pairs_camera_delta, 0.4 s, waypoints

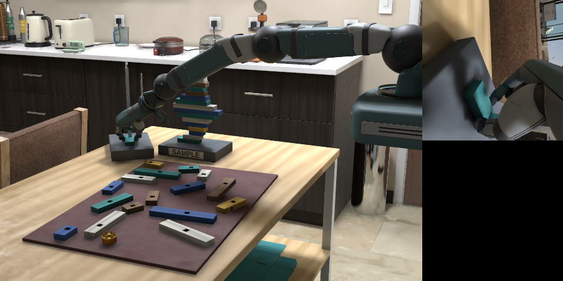R -258 -9 1781, -7 65 75, -99 3 -12, 12, tips 16 28 124, 16 65 125, 6 45 63. Base. Camera 526, -1 -96 -27

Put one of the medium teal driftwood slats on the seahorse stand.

position x=+0 y=+1 z=+0 rotation rx=+0.0 ry=-0.1 rz=+0.0 grip=+8 thumb thumb_x=-1 thumb_y=-6 thumb_z=+0 index index_x=+0 index_y=+6 index_z=+0 middle middle_x=+0 middle_y=+0 middle_z=+0 | base forward=+0 left=+0 turn_left=+0.0
